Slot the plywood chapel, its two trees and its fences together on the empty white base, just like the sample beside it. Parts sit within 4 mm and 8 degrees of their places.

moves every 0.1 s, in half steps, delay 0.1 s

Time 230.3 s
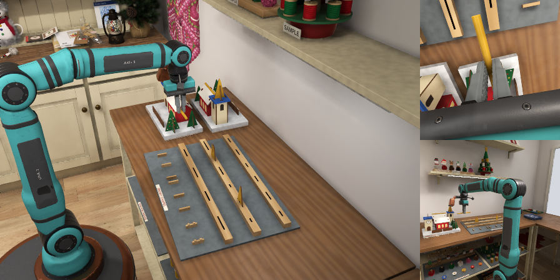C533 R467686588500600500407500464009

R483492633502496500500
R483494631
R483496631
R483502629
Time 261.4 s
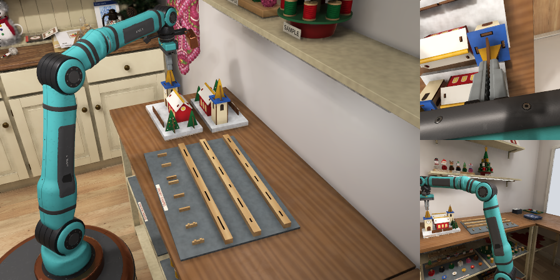C533 R451674662501600500462500593003

R500508498
hold
hold
hold
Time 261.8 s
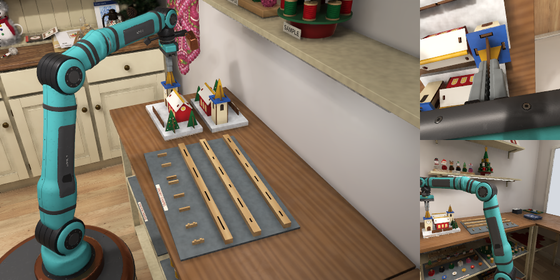C533 R451676662501600500462500593003

R498498498502500500514
hold
R500496496
hold
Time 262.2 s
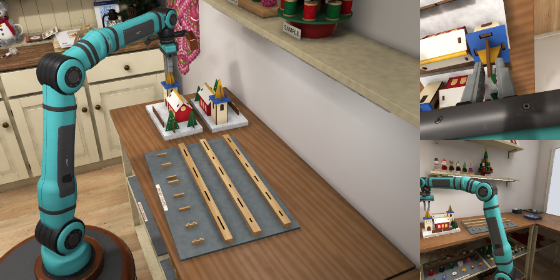C533 R451676662501600501462499593017

hold
hold
R500484498
R500470498
R498444498
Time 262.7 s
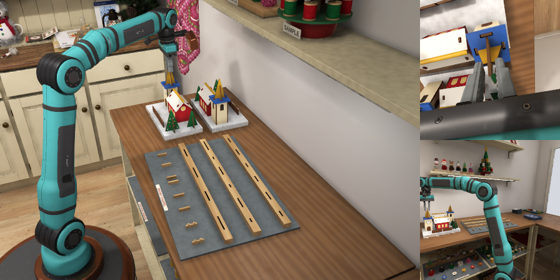C533 R452675662501600501462499593017

R497424494500500500508
R490408483
R481402466498500500520
R465408444498500502500
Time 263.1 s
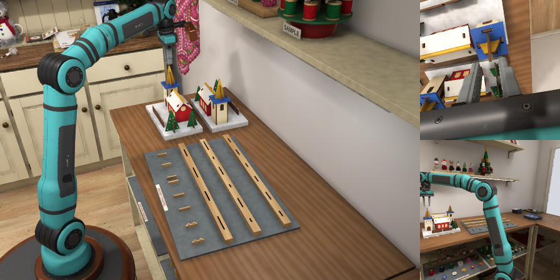C533 R451664661501600501462499593025

R455422427500500502512
R451438423500500502500
R455452429500500502505
R465468446
